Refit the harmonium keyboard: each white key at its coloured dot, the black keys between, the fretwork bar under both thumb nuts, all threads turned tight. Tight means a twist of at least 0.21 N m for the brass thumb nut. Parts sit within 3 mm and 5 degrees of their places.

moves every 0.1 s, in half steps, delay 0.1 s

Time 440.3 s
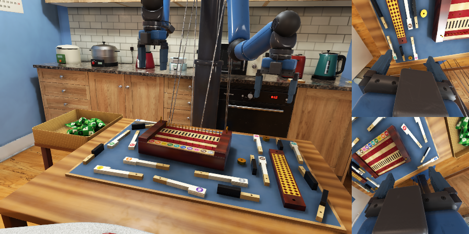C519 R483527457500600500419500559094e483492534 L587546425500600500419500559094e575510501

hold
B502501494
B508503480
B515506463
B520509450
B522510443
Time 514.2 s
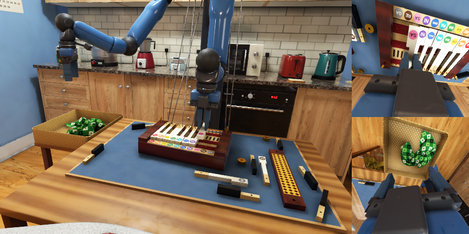C519 R388547496500600500485500599094e442511550 L530575427500600500405500532013e550533502

hold
L500500502500500500500
hold
hold
hold
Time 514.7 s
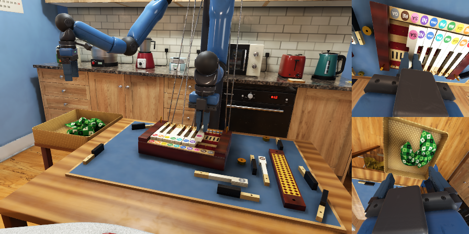C519 R388547496500600500485500599094e442511550 L529576427500600500406500534013e550533502

hold
L502500500
L502502500
L502506500
L502510500
L500510502
L500510502
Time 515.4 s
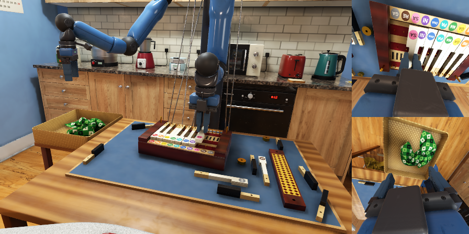C519 R388547496500600500485500599094e442511550 L530578427500600500406500534013e551533502

L500510500
L500510500
L500510500
L500510500
L500508500
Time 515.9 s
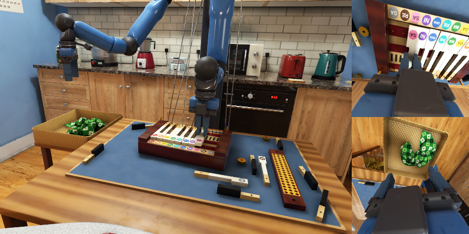C519 R388547496500600500485500599094e442511550 L530581427500600500406500534013e551534503

hold
L500498500500500500510
L500498500500500500505
hold
hold
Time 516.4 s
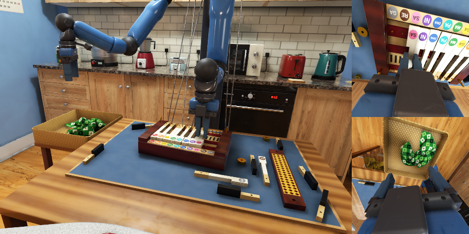C519 R388547496500600500485500599094e442511550 L530582427500600500406500534022e551534503

hold
hold
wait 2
L502494500
L504488498498496500500
L510488494498478500500
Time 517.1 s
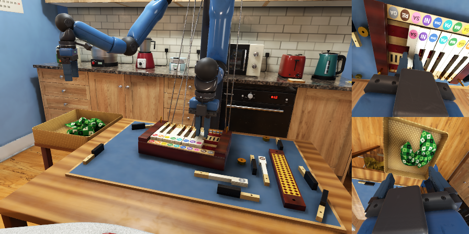C519 R388547496500600500485500599094e442511550 L530581427500600500406500534018e551534503

L522494488500458502503
L536498479500432502500
L546500471500410500500
L550500469500402500500
L550498469500400500500
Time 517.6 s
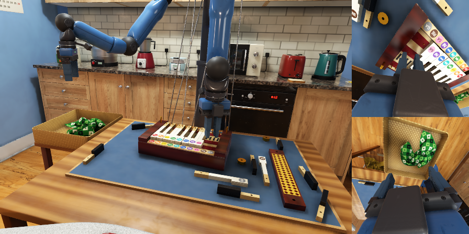C519 R388547496500600500485500599094e442511550 L539580421500600500403500474021e551533500

L550498469500398500500
L552498469500398500500
L552500469500398498500
L551500467500400498500
L551500467500400500500
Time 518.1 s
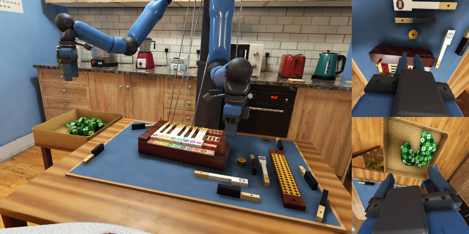C519 R388547496500600500485500599094e442511550 L553580412500600500468500405021e552532492

L552498469500398500500
L552498469500398500500
L550500469500400500500
L550500469500400498500
L550504469500402498500
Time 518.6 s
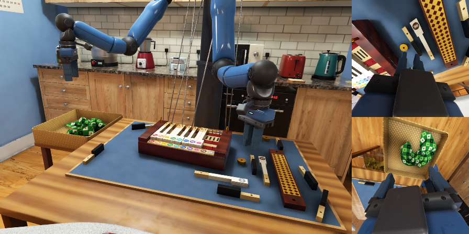C519 R388547496500600500485500599094e442511550 L567580402499600501561501421021e556530482

L544522473498412498500
L534540479498430500500
L520544488500456500500
L508536494500480500500
L502522498
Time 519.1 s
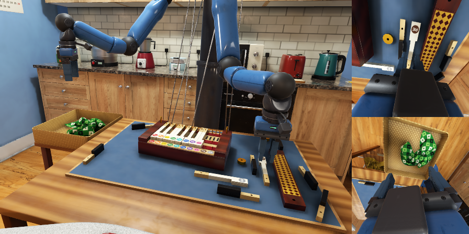C519 R388547496500600500485500599094e442511550 L577588396500600501596501473021e560527474

hold
hold
L500498502
hold
hold
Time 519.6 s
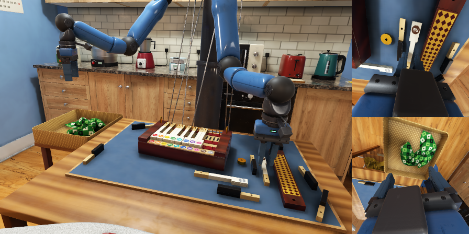C519 R388547496500600500485500599094e442511550 L577590396500600500597500474021e560527474

hold
L500506500
L502514500
L502518500
L500520500
L500518500
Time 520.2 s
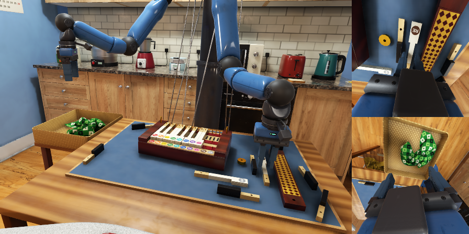C519 R388547496500600500485500599094e442511550 L577593396500600500597500474021e560527474

L500512500
L500506500
L500502500500500498486
hold
hold
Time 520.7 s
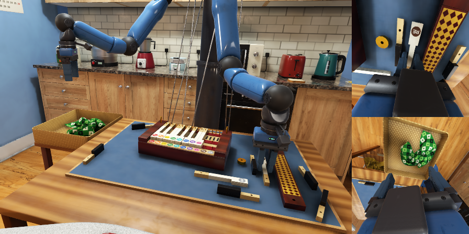C519 R388547496500600500485500599094e442511550 L577596396500600500597500474021e560527474

hold
hold
hold
L500494500
L500468500
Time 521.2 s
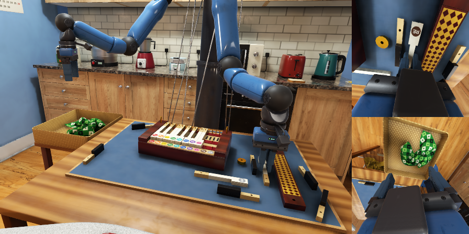C519 R388547496500600500485500599094e442511550 L577596396500600500597500474012e560527474

L500436502
L498416504500508502500
L492412506500518502500
L482442514500542500500
L470478522502566500500
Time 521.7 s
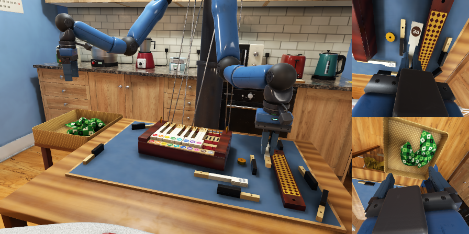C519 R388547496500600500485500599094e442511550 L576579397500600500595500468012e559527475

L464496527502584500500
L460500529500592500500
L458500529500596500500
L458500531500596500500
L460500531500596500500
